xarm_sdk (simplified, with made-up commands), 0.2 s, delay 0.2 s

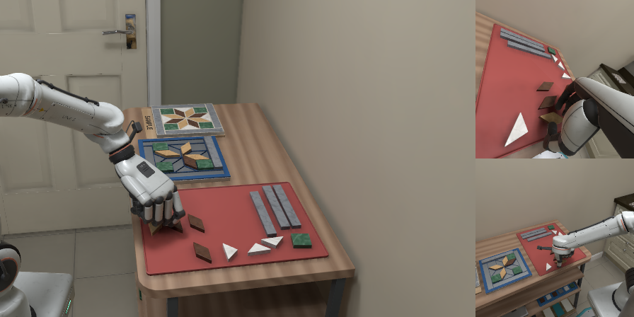R 373 293 17, 0 0 -100, 88 -47 0, 19, tips 24 39 155, 24 97 156, 9 62 105, -14 57 94, -31 55 85. Base. Camera 520 -858 891, 4 86 -50, 100 -1 6
arm.set_servo_cartesian([373.3, 293.0, 16.9, 179.9, 0.1, 62.0])
arm.set_gripper_position(121)
arm.move_thumb(24.3, 38.6, 154.5)
arm.move_index(23.8, 96.5, 156.4)
arm.move_middle(8.9, 61.9, 105.0)
arm.move_ring(-13.8, 57.3, 93.5)
arm.move_little(-30.6, 55.3, 84.7)
base.move(0.0, 0.0, 0.0)

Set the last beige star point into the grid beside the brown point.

arm.set_servo_cartesian([373.8, 293.4, 8.5, 179.9, 0.1, 62.1])
arm.set_gripper_position(103)
arm.move_thumb(24.1, 38.9, 154.1)
arm.move_index(24.0, 93.0, 155.9)
arm.move_middle(8.4, 61.8, 104.0)
arm.move_ring(-14.3, 57.3, 92.4)
arm.move_little(-30.5, 55.4, 84.0)
